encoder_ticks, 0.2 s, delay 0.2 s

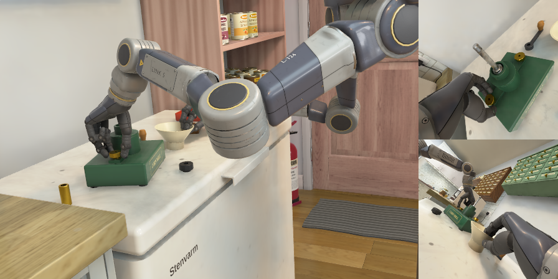R joints 79 25 -67 84 113 -62 -87, 522 -201 899, 54 62 -57, 37 43 82, 2, tips 15 38 124, 24 55 127, 7 56 126, -10 43 56, -22 42 50. L joints 28 70 -70 77 52 -70 21, 621 96 928, 0 0 -100, -93 37 0, 30, tips 15 -24 124, 24 -70 125, 6 -70 125, -10 -40 66, -22 -39 59. Torso joints 543. Base. Camera 240 1001 1208, 18 -95 -27, -98 -16 -8
2947,2331,1286,3000,3337,1348,1055,2,15,38,124,24,55,127,7,56,126,-10,43,56,-22,42,50,2371,2845,1257,2928,2644,1256,2286,30,15,-24,124,24,-70,125,6,-70,125,-10,-40,66,-22,-39,59,543,0,0,2048

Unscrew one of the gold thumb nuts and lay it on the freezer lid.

2959,2332,1285,3014,3332,1341,1070,21,15,29,124,24,69,126,7,65,125,-10,41,58,-21,40,53,2384,2856,1263,2883,2775,1292,2066,21,15,-28,124,24,-64,125,6,-64,125,-10,-40,65,-21,-39,59,543,0,0,2048
